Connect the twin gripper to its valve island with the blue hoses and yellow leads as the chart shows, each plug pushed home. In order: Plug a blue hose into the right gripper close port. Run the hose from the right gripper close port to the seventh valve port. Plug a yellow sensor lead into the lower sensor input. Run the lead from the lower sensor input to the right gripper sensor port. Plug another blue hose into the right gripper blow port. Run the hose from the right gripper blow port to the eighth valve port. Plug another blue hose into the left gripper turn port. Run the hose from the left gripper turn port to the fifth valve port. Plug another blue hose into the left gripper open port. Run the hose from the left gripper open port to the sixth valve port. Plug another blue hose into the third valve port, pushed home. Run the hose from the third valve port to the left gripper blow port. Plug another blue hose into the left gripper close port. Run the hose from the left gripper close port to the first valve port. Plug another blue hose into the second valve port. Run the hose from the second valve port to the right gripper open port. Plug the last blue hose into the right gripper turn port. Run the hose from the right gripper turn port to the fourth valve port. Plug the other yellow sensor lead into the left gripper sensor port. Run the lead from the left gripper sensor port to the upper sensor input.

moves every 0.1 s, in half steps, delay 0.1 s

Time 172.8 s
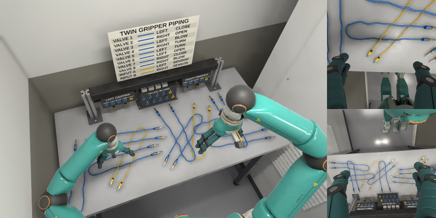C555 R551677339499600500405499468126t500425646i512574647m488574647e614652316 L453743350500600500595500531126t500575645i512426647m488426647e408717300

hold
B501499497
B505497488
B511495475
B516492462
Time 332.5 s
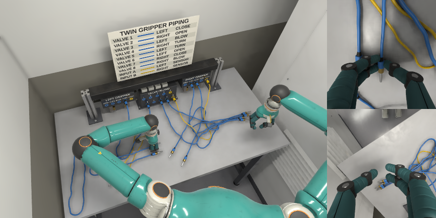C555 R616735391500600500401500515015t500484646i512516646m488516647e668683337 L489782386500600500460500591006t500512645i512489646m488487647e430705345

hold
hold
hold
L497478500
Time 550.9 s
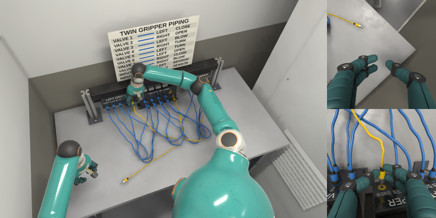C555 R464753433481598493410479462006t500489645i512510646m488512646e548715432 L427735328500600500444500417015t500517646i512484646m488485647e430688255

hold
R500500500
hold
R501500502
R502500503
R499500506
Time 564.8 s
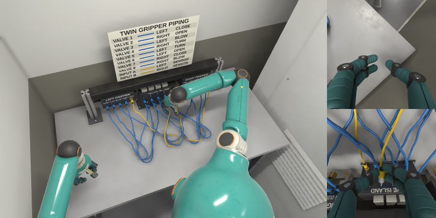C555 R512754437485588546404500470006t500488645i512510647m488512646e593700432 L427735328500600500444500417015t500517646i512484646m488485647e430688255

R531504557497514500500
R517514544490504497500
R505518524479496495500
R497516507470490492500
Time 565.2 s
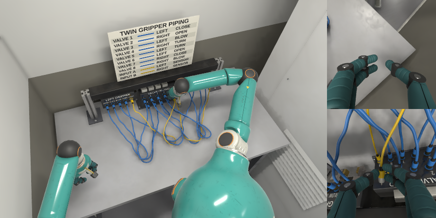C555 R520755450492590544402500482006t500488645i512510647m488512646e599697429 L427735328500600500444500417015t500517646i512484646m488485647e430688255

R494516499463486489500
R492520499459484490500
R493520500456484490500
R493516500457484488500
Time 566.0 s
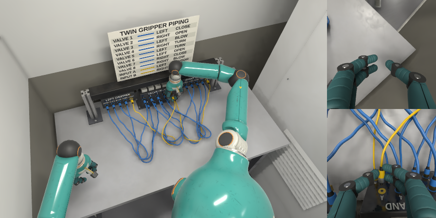C555 R518761449500600500406500466006t500488645i512510647m488512646e592703433 L427735328500600500444500417015t500517646i512484646m488485647e430688255

R499502508502498499500
R496502515502494499500
R496502515500494500500
R496502515500494500500
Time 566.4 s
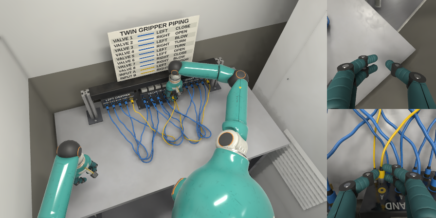C555 R518761451500600500407500464006t500488645i512510647m488512646e591704433 L427735328500600500444500417015t500517646i512484646m488485647e430688255

R496502512
R499500508
R500500503
hold
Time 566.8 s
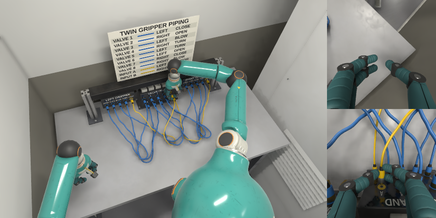C555 R517762453500600500408500462006t500488645i512510647m488512646e590705433 L427735328500600500444500417015t500517646i512484646m488485647e430688255

hold
hold
R498500504
R497500510
R495500511
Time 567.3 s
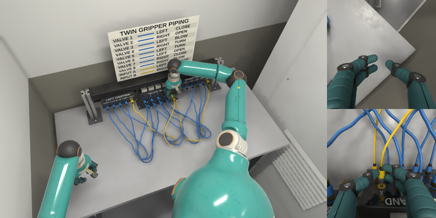C555 R517762454500600500408500462006t500488645i512510647m488512646e589705434 L427735328500600500444500417015t500517646i512484646m488485647e430688255

R497500510
hold
hold
hold
R497500507t500517492i500487494m500486494
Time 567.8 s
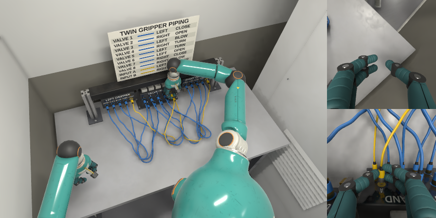C555 R517762455501600500408501462006t500488645i512510647m488512646e588706434 L427735328500600500444500417015t500517646i512484646m488485647e430688255

R497500510t500518491i500486493
R495500511
R495500511m500485494
R495500513
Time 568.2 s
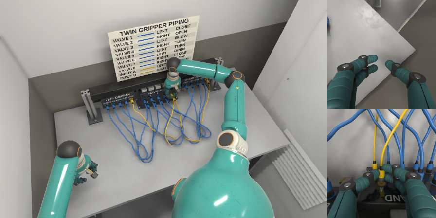C555 R516762456501600500408501462005t500488645i512509646m488512646e588706434 L427735328500600500444500417015t500517646i512484646m488485647e430688255

R495500513
R495500513
R495500513
hold
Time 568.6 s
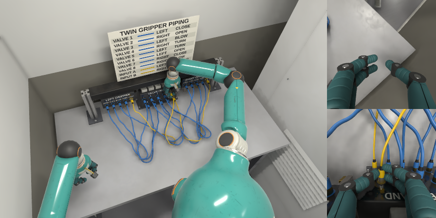C555 R516762457501600500408501461005t500488645i512509646m488511646e587706434 L427735328500600500444500417015t500517646i512484646m488485647e430688255

hold
hold
R501500504i500487494m500486494
R502500499t500513494i500491496m500490496
Rt500503499i500500499m500498499
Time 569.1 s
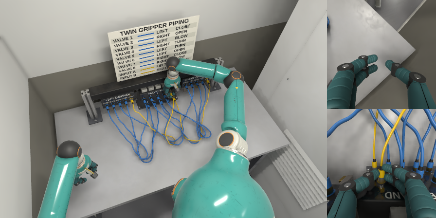C555 R516762457501600500408501461005t500488645i512509646m488512646e587706434 L427735328500600500444500417015t500517646i512484646m488485647e430688255

Rt500496500i500505500m500503500
R500498500t500495501i500506501m500504500
R500494497i500505501
R501484494
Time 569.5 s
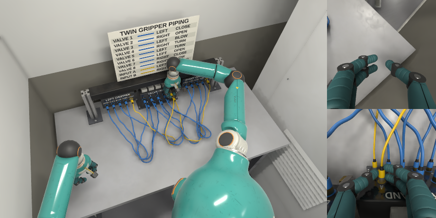C555 R516761457500600500408501462012t500485645i512513646m488514647e587706434 L427735328500600500444500417015t500517646i512484646m488485647e430688255

R503472493i500501500
R505460487e508478494
R508454477
R514452468m500499500
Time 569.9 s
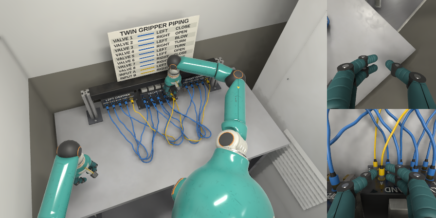C555 R517754454500600501408500462016t500483646i512516647m488516647e589702433 L427735328500600500444500417015t500517646i512484646m488485647e430688255

R521454461t500501500
R525458460
R523468464
R514484478
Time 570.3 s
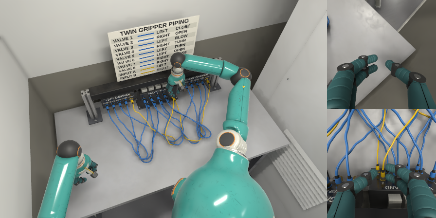C555 R521746447500600501408500462015t500484646i512516647m488515647e593698431 L427735328500600500444500417015t500517646i512484646m488485647e430688255

R504496492
hold
R500500500
hold
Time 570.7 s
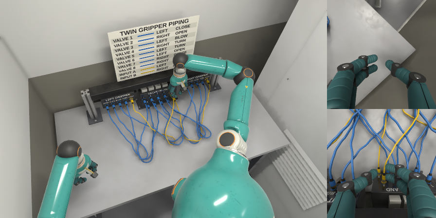C555 R522744444500600500408500462015t500484646i512516647m488515647e595697430 L427735328500600500444500417015t500517646i512484646m488485647e430688255

hold
hold
R499498498
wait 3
R507494490500498500500t500495500i500504500m500505500
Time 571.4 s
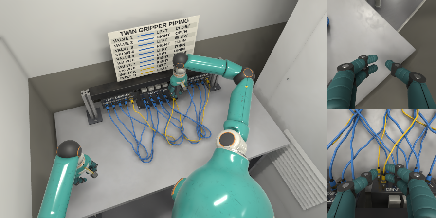C555 R522743444500600500408500462015t500484646i512516647m488515647e595697430 L427735328500600500444500417015t500517646i512484646m488485647e430688255

R520488476500494500500t500496500i500503500m500504500
R532478458500490500500t500491500i500508500m500508500
R543472443500486500500t500497500i500503500m500503500
R552470429498484501500t500490500i500510500m500510500
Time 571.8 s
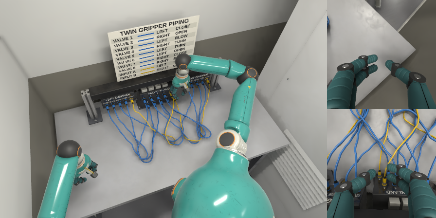C555 R526741439500600501409501458024t500479646i512520647m488520647e600694428 L427735328500600500444500417015t500517646i512484646m488485647e430688255

R561470417498480501500t500497500i500503500m500503500
R566476414499478498500t500490500i500510500m500510500
R563482416497480500500t500498500i500503500m500503500
R554490427497482500500t500490500i500510500m500510500e555476446
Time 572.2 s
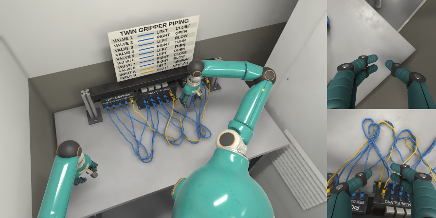C555 R539735422500600501416501445038t500471646i512527647m488527647e613684418 L427735328500600500444500417015t500517646i512484646m488485647e430688255

R544496442497486500500t500497500i500503500m500503500e543488457
R530500459497490500500t500490500i500510500m500510500
R517500476t500491500i500510500m500510500
R509500489
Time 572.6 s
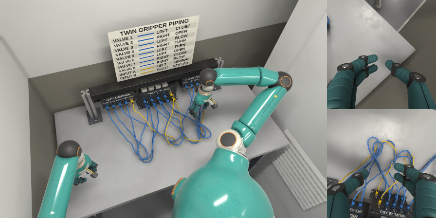C555 R549733408500600501423500436058t500462646i512536647m488536647e624680407 L427735328500600500444500417015t500517646i512484646m488485647e430688255

R502500496500498500500t500496499
R500500500
hold
hold
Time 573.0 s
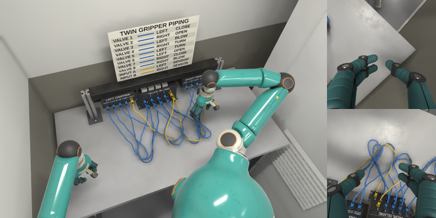C555 R549733407500600500424500435069t500456645i512543647m488543647e624680406 L427735328500600500444500417015t500517646i512484646m488485647e430688255

hold
hold
hold
hold
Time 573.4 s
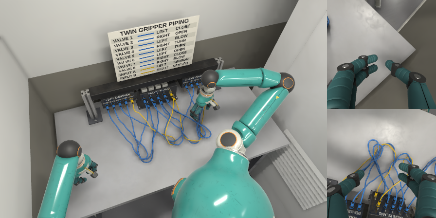C555 R549733407500600500424500435070t500456645i512543647m488543647e624680406 L427735328500600500444500417015t500517646i512484646m488485647e430688255

hold
hold
hold
hold
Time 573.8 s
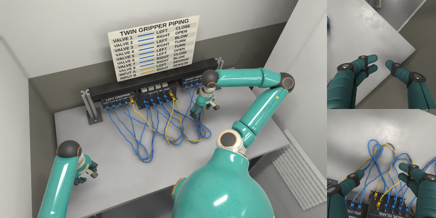C555 R549733407500600500424500436070t500456645i512543647m488543647e624680406 L427735328500600500444500417015t500517646i512484646m488485647e430688255

done
